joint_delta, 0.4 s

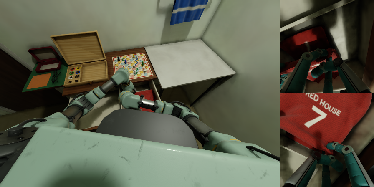R joints 41 -3 -81 96 86 -139 -62, 342 85 109, 13 -10 -99, -92 -38 -9, 16, tips 0 28 101, 10 1 144, -10 0 144. L joints 35 25 -45 94 84 -117 -65, 482 142 109, 5 -13 -99, 85 53 -3, 16, tips 0 -28 101, 9 -1 144, -10 0 144. Torso joints 331. Base. Head 8 58. Camera 94 11 769, 52 7 -85, 14 -99 0

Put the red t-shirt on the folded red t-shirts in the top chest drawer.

R493484492479482507494485t500500501i487498494m512499494 L481506517504490507481485t500500500i488502494m511501495 T499 B500500500
